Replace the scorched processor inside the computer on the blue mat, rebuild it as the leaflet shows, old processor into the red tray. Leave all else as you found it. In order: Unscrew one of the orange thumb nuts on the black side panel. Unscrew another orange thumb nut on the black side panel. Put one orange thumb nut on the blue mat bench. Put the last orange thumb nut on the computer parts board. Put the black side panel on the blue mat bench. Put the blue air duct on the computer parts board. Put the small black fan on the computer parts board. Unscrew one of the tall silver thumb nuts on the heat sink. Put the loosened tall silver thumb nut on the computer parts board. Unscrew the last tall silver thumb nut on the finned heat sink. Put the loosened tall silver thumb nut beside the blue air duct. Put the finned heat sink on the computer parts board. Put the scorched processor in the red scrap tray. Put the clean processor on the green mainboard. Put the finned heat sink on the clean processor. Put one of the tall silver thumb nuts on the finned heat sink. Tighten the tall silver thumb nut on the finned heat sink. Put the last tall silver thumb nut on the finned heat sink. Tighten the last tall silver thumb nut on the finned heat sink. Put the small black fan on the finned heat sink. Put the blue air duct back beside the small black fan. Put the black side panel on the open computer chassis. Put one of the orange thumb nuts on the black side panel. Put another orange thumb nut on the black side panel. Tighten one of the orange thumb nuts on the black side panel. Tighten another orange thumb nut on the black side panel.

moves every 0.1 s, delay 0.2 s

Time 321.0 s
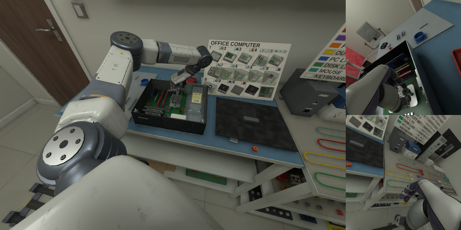C548 R614584253500600500571500571037t515520624i524573625m506573625r490540566l478539560e616546155 L507614401500600500600500498007t515469624i516437626m507457574r490460566l478461559e463547363 E545548

Lt501491497i502512496m500500497r500500497l501499498
Lt501487496i502516495
Lm500500497r500500497l501499497
Lt501487496m500500497r500500497
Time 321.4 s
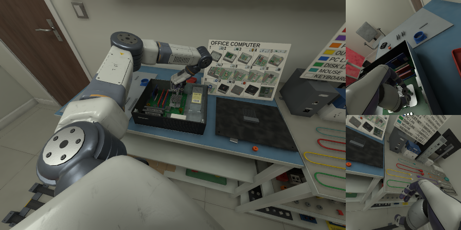C548 R614584253500600500571500571037t515520624i524573625m506573625r490540566l478539560e616546155 L507614401500600500600500498005t515468624i515438626m507457573r490460565l479461559e463547363 E545548

Lm500500497l500500498
Lm500500497r500500497l500500498
Lm500500497r500500497l500500498
hold
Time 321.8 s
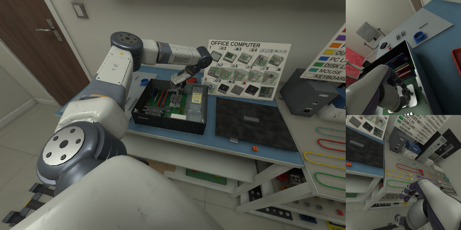C548 R614584253500600500571500571037t515520624i524573625m506573625r490540566l478539560e616546155 L507614401500600500600500498005t515467624i515439625m507457569r490460561l479460555e463547363 E545548

Lm500500497r500499497l500499498
L500500500500503500500
L500500500500522500500
L500500500500546499500m500499498r499499499l500499498e471491497
L500500500500561499500
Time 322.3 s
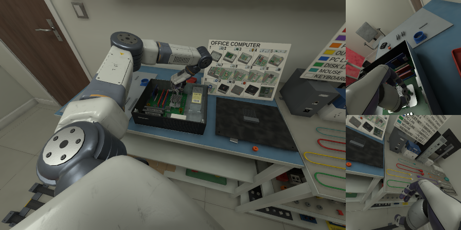C548 R614584253500600500571500571037t515520624i524573625m506573625r490540566l478539560e616546155 L507614401500600500600500497005t515467624i515439625m507457565r490459557l479459552e462547363 E545548

L500500500501565499500
L500500500501565500500m500499499r500499499e448501489
L501500500501565500500
L501500500500565500500
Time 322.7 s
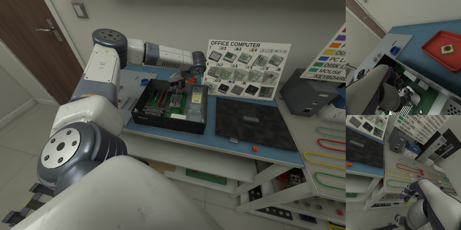C548 R614584253500600500571500571037t515520624i524573625m506573625r490540566l478539560e616546155 L507614401501600500573499432005t515467624i515439625m507456563r490458556l478458551e448545361 E545548

L500500499500565499500
L500500499500560499500
L500500499500555499500
L501500500500548499500
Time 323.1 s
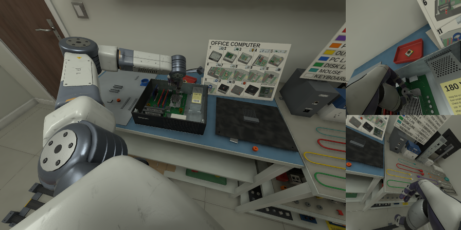C548 R614584253500600500571500571037t515520624i524573625m506573625r490540566l478539560e616546155 L507615401500600499495499400005t515467624i515439625m507455563r490457556l478458551e427549354 E545548

L501500500500544499500
L500500499500540499500e495500495
L500500500500539500500
L500500500500539500500
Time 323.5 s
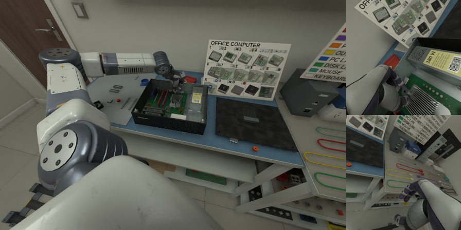C548 R614584253500600500571500571037t515520624i524573625m506573625r490540566l478539560e616546155 L507615401500600500432500426006t515467624i515439626m507455563r490457556l478458551e416553348 E545548

L500500500500541500500
L500500499500541499500
L500501499500545499500
L500500499500549500500
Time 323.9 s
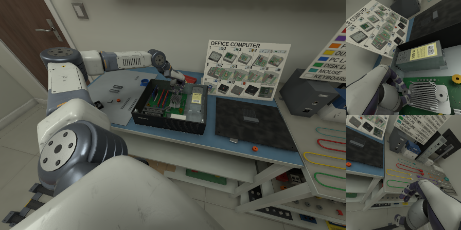C548 R614584253500600500571500571037t515520624i524573625m506573625r490540566l478539560e616546155 L507615401500600500404499471005t516467624i515439626m507455563r490457556l478458551e418553350 E545548

L500500500500554500500
L500501500500559500500
L500501500500563500500
L500501500500565500500
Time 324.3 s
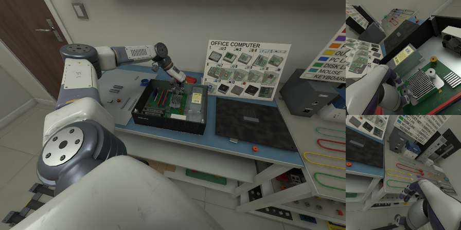C548 R614584253500600500571500571037t515520624i524573625m506573625r490540566l478539560e616546155 L507615401500600500406500535005t515467624i515439626m507455563r490457556l478458551e430552356 E545548

L500501499500567500500e569502512
L500500500501567501500
L500498500501559501500t500491498i501509497
L500493500501537501500t500498500i500502500
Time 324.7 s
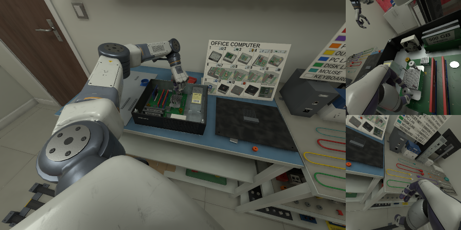C548 R614584253500600500571500571037t515520624i524573625m506573625r490540566l478539560e616546155 L507615401502600500465501594006t516468624i515439625m507455563r490457556l478458551e454554363 E545548

L499489500500507501500t500501500i500498500e506492500
L499490501501473501500t499503500i499496500e483493500
L499495501501448501500t500504500i500496500e460497498
L499500501500437501500t499504500i499495500m500501504r500500503l500501503e443501494
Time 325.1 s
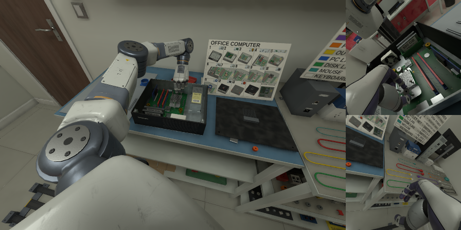C548 R614584253500600500571500571037t515520624i524573625m506573625r490540566l478539560e616545155 L507613400501600499517501599007t516469624i515438626m507455563r490457556l478458551e466553363 E545548

L499500501499435500500i500497500r500501504
L499500500500434500500m499501508r500502507l501502506e430499483
L499499499500435499500m499500505l500501503
L500499499500438499500m500500504r500500504
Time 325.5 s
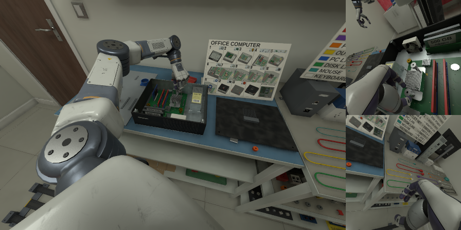C548 R614584253500600500571500571037t515520624i524573625m506573625r490540566l478539560e616546155 L507612401499600500445500583013t516473624i515433626m507456565r490458558l478459553e448552362 E545548

L500499500500442499500m500500502r500500502l500500502
L500500500501448499500m500500502r500500502
L500500500501453499500m500500502
L501499499501458499500m500500502r500500502l501500502
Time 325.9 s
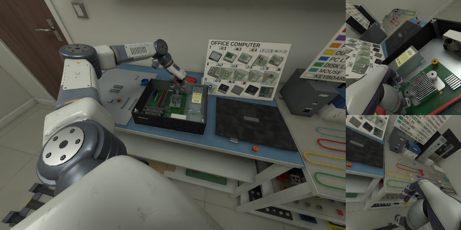C548 R614584253500600500571500571037t515520624i524573625m506573625r490540566l478539560e616546155 L507612401499600499401499515013t516473624i515433626m507456571r490459564l478460556e425552354 E545548

L501499500501459499500m500500502e486500490
L501500499501460499500
L501500498500459500500t504501501l500501501
L502500497500458500500t507502501
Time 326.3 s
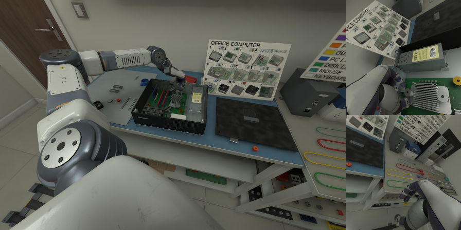C548 R614584253500600500571500571037t515520624i524573625m506573625r490540566l478539560e616546155 L507612401500600499410500457013t511472624i515433626m506456573r490459566l479460559e416554348 E545548

L501499499500455500500t503502501
L501500500500452500500t501500500
L500500501500447500500t499500500e530488517
L501500501500440501500
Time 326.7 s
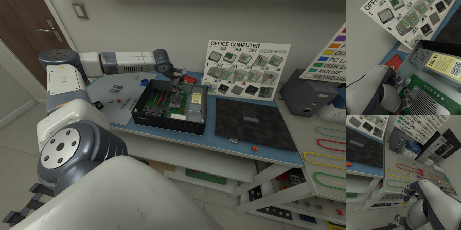C548 R614584253500600500571500571037t515520624i524573625m506573625r490540566l478539560e616546155 L507612401500600499448500415014t516473625i515433626m506456574r490459566l478461560e417553349 E545548

L501499501500436501500
L501500500500434501500e560489522
L500500500500434501500
L500500500499434502500e557495513
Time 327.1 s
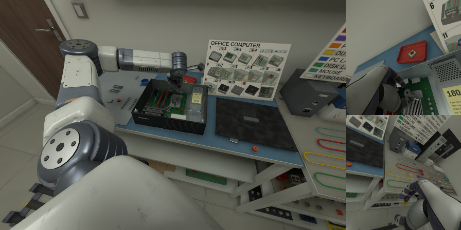C548 R614584253500600500571500571037t515520624i524573625m506573625r490540566l478539560e616546155 L507612401502600500523499403014t515473625i515433626m506456574r490459566l478461560e432549357 E545548

L500501499498434501500
L501501499498434501500t500497500i500504500e549497505
L501504498499451501500t500494500i500506500e536495502
L501508499i500506500e521497501
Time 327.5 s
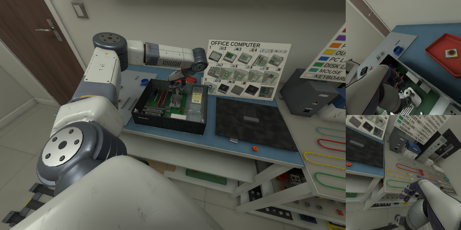C548 R614584253500600500571500571037t515520624i524573625m506573625r490540566l478539560e616545155 L507612401501600501590499456014t515473625i515433626m506456574r490459566l478461560e453547362 E545548

L499509499499494500500t500495500i500506500e505500500
L499506500t500495500i500502500e501501500
L500502501500500500500t501496499i501506499e500501500
Lt502490497i502510497m500500498r500500498l501499498
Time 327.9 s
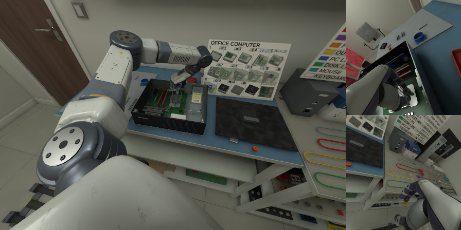C548 R614584253500600500571500571037t515520624i524573625m506573625r490540566l478539560e616545155 L507614401500600500600500498007t515468625i515437626m506456574r490459566l478461560e462546363 E545548

Lt502486495i503516494m500500497r500500497
Lt502486495m500500497l501500497
Lt502484495i503517494m500500497r500500497l501500497
Li502516495m500500497r500500497
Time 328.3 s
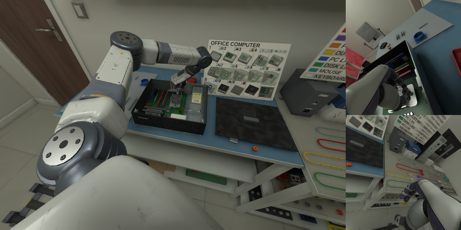C548 R614584253500600500571500571037t515520624i524573625m506573625r490540566l478539560e616546155 L507615401500600500600500498005t515467624i516439626m506456571r490459564l479461558e463547363 E545548

Lm500500497l500500498
Lm500500497r500500497l500500498
hold
Lm500500497r500499497l500499498
hold
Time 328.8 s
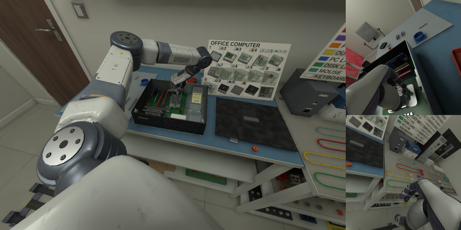C548 R614584253500600500571500571037t515520624i524573625m506573625r490540566l478539560e616546155 L507615401500600500600500498005t514467624i515439626m507456568r490459561l479461555e462547363 E545548

hold
L500500500500504500500m500499497r500499498l500499498
L500500500500525500500
L500500501500548500500
L500500500500562500500r499499499l500499499e460492495
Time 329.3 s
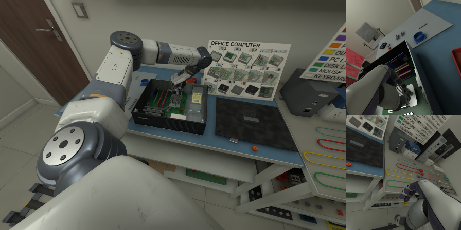C548 R614584253500600500571500571037t515520624i524573625m506573625r490540566l478539560e616546155 L507615401500600500600500496005t515467624i515439626m507456565r490458558l479459552e462547363 E545548

L500501500500565500500
L500501500500565499500
L501501500500565499500e441507484
L501500500500565499500
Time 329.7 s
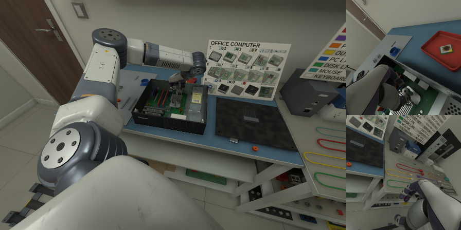C548 R614584253500600500571500571037t515520624i524573625m506573625r490540566l478539560e616546155 L507615401500600500572500430005t515467624i515439626m507455563r490457556l478458551e448544361 E545548

L501500500500564500500
L501501500500559499500
L501501499500554499500
L501500499500548499500
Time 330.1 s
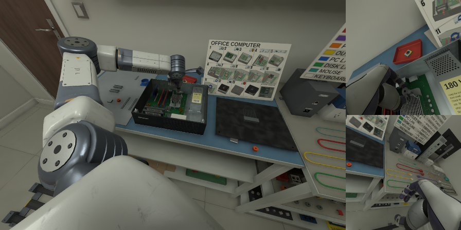C548 R614584253500600500571500571037t515520624i524573625m506573625r490540566l478539560e616546155 L507615401500600499492499400005t515467624i515439626m507455563r490457556l478458551e426549354 E545548

L501500500501544499500
L501501500500541499500
L501500500500540499500
L501500500500538500500
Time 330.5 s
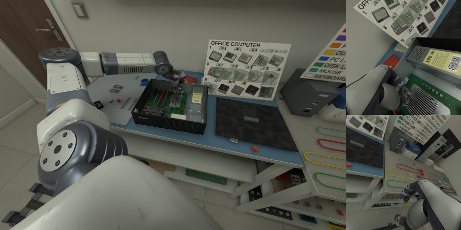C548 R614584253500600500571500571037t515520624i524573625m506573625r490540566l478539560e616546155 L507615401500600499431499427005t514467624i515439626m507455563r490457556l478458551e416553348 E545548

L501500499500538500500
L501501499500537500500
L501501499500537499500
L501500499500536499500e522496512
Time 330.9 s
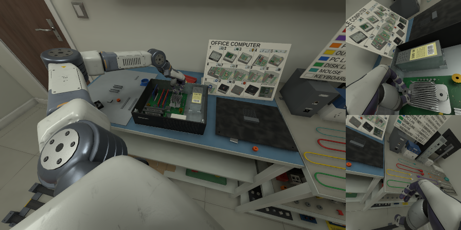C548 R614584253500600500571500571037t515520624i524573625m506573625r490540566l478539560e616546155 L507615401499600500404499471005t517467625i515439626m507455563r490457556l478458551e418553349 E545548

L501501499500536500500
L501500499500537500500
L500501498500537500500
L500501498500537500500
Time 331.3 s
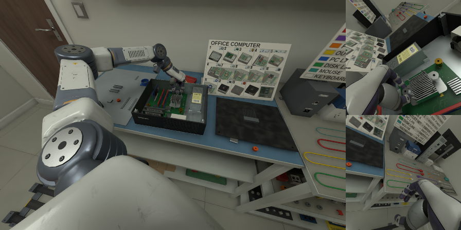C548 R614584253500600500571500571037t515520624i524573625m506573625r490540566l478539560e616546155 L507615401500600500402500519005t517467625i515439626m507455563r490457556l478458551e426552354 E545548

L500500499500536501500e537500513
L500500499500536501500t498484495
L500501499500537501500
L499501498500537501500t495484495e539500508
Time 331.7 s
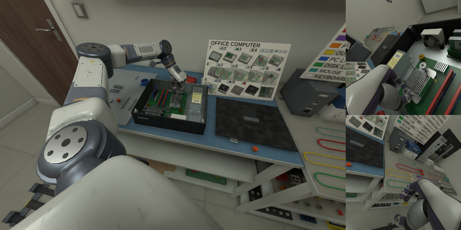C548 R614584253500600500571500571037t515520624i524573625m506573625r490540566l478539560e616546155 L507615401501600500423501563005t518467625i515439626m507455562r490457556l478458551e438553359 E545548

L499501498500534501500
L500500500500522501500t493485495
hold
L502500501500503501500t492485495
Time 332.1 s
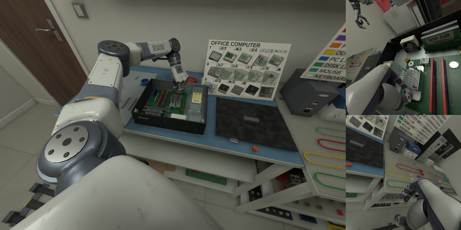C548 R614584253500600500571500571037t515520624i524573625m506573625r490540566l478539560e616546155 L507614401501600500460501592004t520467625i515440626m507455562r490457556l478458551e453553363 E545548

hold
hold
Lt491485494i503516494
L501500500500500500500
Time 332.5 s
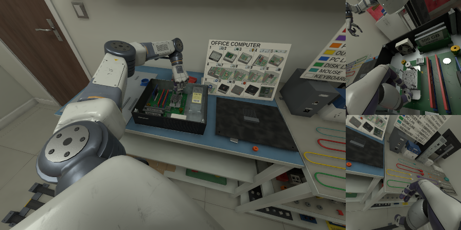C548 R614584253500600500571500571037t515520624i524573625m506573625r490540566l478539560e616546155 L507614401501600499469501595004t521467625i515440626m507455562r490457556l478458551e456553363 E545548

hold
L501500501t490485495
hold
Lt492487496i502514495
